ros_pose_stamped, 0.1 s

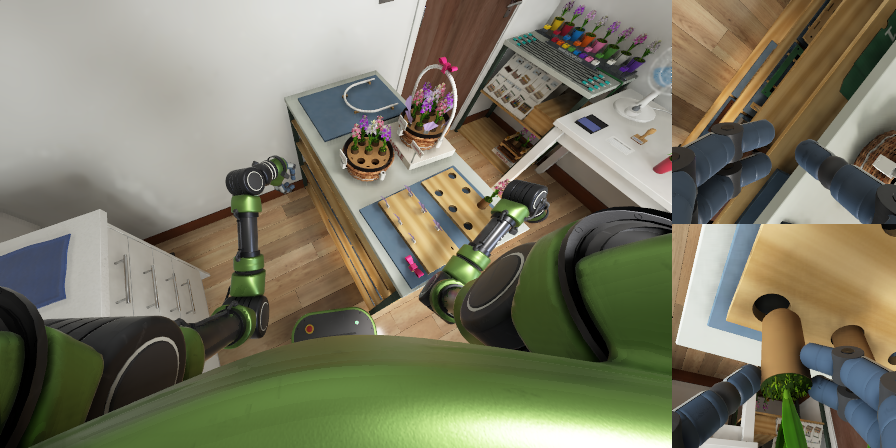R 406 -670 105, 37 -29 -88, 61 79 0, 25, tips 0 -22 145, 12 19 147, -12 22 147. L 612 90 152, 33 -24 -91, 74 -53 41, 13, tips 0 16 145, 12 -14 146, -12 -15 146. Base. Camera 96 -10 804, 45 -6 -89, -13 -99 0
right_pose: {position: {x: 0.4064, y: -0.6703, z: 0.1045}, orientation: {x: 0.314, y: 0.918, z: -0.079, w: 0.229}}
right_gripper: {position: 0.0246}
right_thumb: {thumb_x: 0.0000, thumb_y: -0.0215, thumb_z: 0.1451}
right_index: {index_x: 0.0115, index_y: 0.0187, index_z: 0.1466}
right_middle: {middle_x: -0.0115, middle_y: 0.0217, middle_z: 0.1468}
left_pose: {position: {x: 0.6119, y: 0.0896, z: 0.1520}, orientation: {x: 0.868, y: 0.449, z: 0.095, w: 0.188}}
left_gripper: {position: 0.0133}
left_thumb: {thumb_x: 0.0000, thumb_y: 0.0158, thumb_z: 0.1453}
left_index: {index_x: 0.0115, index_y: -0.0145, index_z: 0.1463}
left_middle: {middle_x: -0.0115, middle_y: -0.0147, middle_z: 0.1462}
base: {forward: 0.0000, left: 0.0000, turn_left: 0.000}

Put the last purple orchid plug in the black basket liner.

right_pose: {position: {x: 0.4300, y: -0.6222, z: 0.1304}, orientation: {x: 0.258, y: 0.936, z: -0.064, w: 0.232}}
right_gripper: {position: 0.0101}
right_thumb: {thumb_x: 0.0000, thumb_y: -0.0157, thumb_z: 0.1432}
right_index: {index_x: 0.0115, index_y: 0.0150, index_z: 0.1457}
right_middle: {middle_x: -0.0115, middle_y: 0.0159, middle_z: 0.1449}
left_pose: {position: {x: 0.6118, y: 0.0900, z: 0.1519}, orientation: {x: 0.868, y: 0.449, z: 0.095, w: 0.188}}
left_gripper: {position: 0.0142}
left_thumb: {thumb_x: 0.0000, thumb_y: 0.0164, thumb_z: 0.1453}
left_index: {index_x: 0.0115, index_y: -0.0148, index_z: 0.1464}
left_middle: {middle_x: -0.0115, middle_y: -0.0151, middle_z: 0.1464}
base: {forward: 0.0002, left: 0.0002, turn_left: 0.000}
